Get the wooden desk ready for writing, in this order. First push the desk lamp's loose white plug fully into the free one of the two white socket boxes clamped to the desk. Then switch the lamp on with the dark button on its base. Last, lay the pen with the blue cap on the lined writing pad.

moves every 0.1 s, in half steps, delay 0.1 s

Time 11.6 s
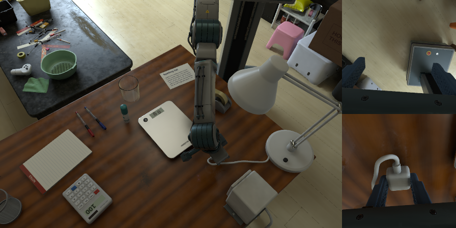C555 R543714354535591520452500588035e532644432 L681644416500600500401500513110e713536483

Re500496502
Re500496502
Re500498502
R498492504498498500500
R498482504494498500500
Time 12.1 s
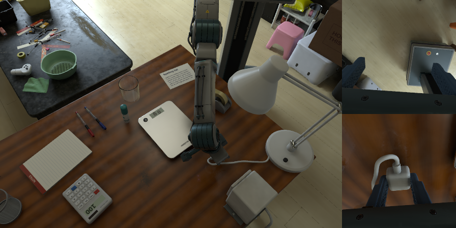C555 R543714354535591520452500588035e532644432 L681644416500600500401500513110e713536483

R498470502488492501500
R498462502480486505500
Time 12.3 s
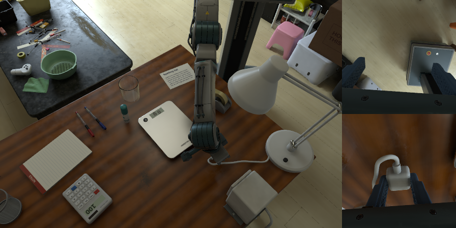C555 R543711353534593517449503586035e532652434 L681644416500600500401500513110e713536483

R500460496472480506500
R502470494468476506500
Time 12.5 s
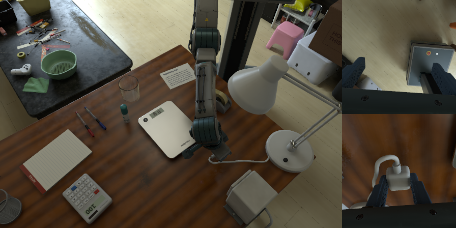C555 R543708353531595510443510582035e534659437 L681644416500600500401500513110e713536483

R502482494466474506500
R502486492466474506500
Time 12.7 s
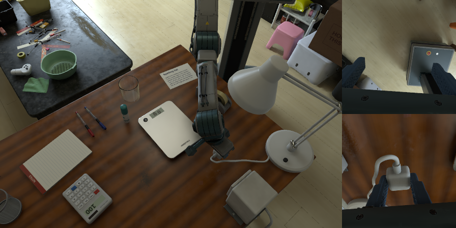C555 R544707352529596504438516577035e535665439 L681644416500600500401500513110e713536483

R500488492466474508500
R501486490466474508500
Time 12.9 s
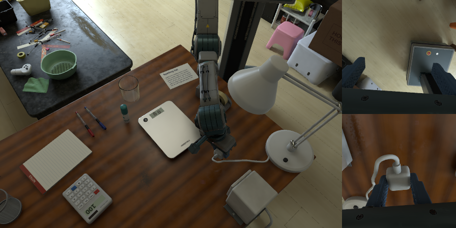C555 R544706351526596494430523567035e536669442 L681644416500600500401500513110e713536483

R501486490466474508500
R503486490466474506500
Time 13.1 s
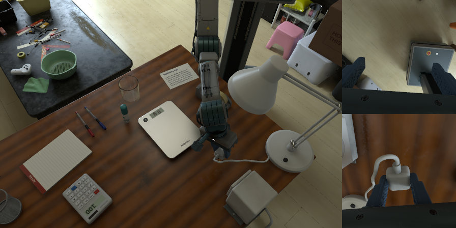C555 R544705350525596488425527561035e537673444 L681644416500600500401500513110e713536483

R502486492464474506500
R502486492464474506500
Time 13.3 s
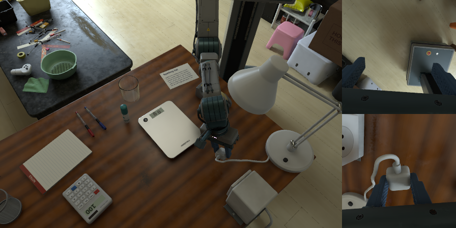C555 R545704349524595480420532551035e538677447 L681644416500600500401500513110e713536483

R502486492466474508500
R505484490466474508500
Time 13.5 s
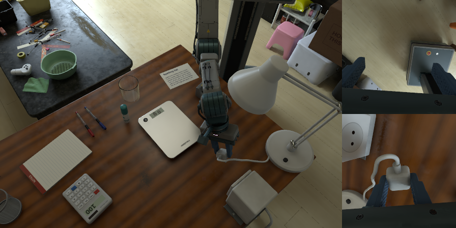C555 R545703348524592470414535537035e539680449 L681644416500600500401500513110e713536483

R505484490466474508500
R504486492466474506500
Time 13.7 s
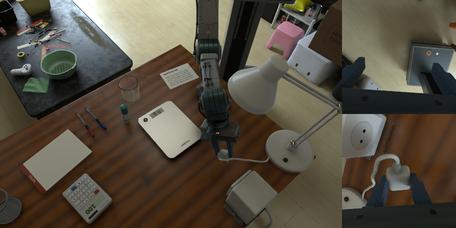C555 R546702347525589462410536526035e540683452 L681644416500600500401500513110e713536483

R504486492466474506500
R502484492464474506500
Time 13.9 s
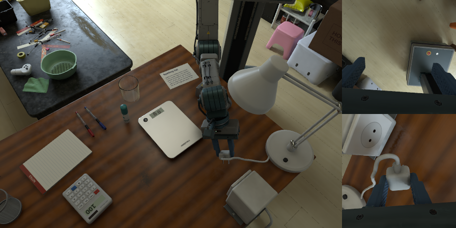C555 R546701346527585455408536515035e540686454 L681644416500600500401500513110e713536483

R502484494464474506500
R502482494464474506500
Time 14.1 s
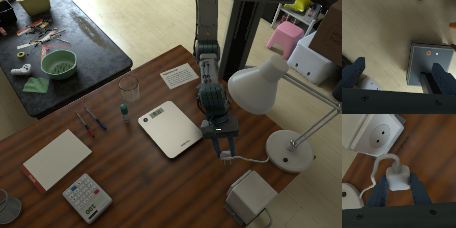C555 R547700345529580448407535503035e540689456 L681644416500600500401500513110e713536483

R504484494466474508500
R504484492466474508500
